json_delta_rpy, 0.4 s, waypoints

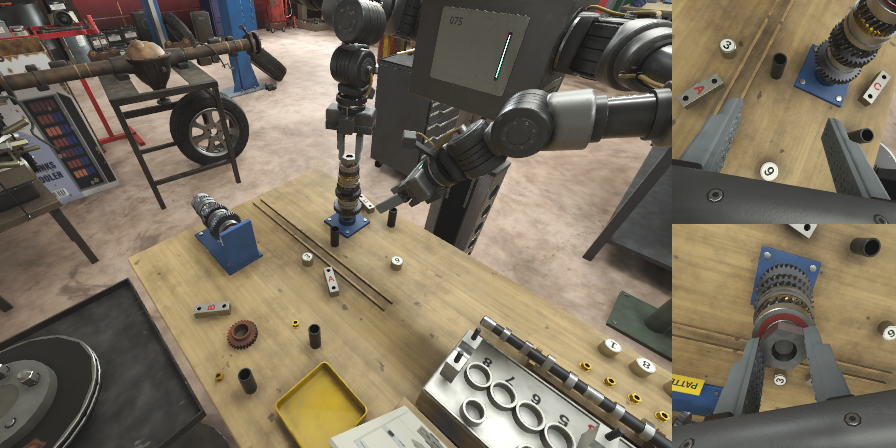R 465 -86 228, 0 0 -100, -50 87 0, 31. L 511 90 214, 17 -63 -75, -97 -26 0, 64. Base. Camera 958 410 618, -50 -55 -67, -74 67 0

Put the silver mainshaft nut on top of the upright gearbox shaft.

{"right": {"position": {"x": 0.1, "y": -0.1, "z": 0.0}, "rotation": {"roll": 0.0, "pitch": 0.0, "yaw": 0.1}, "grip": 0.39}, "left": {"position": {"x": 0.5, "y": 0.4, "z": -0.4}}}
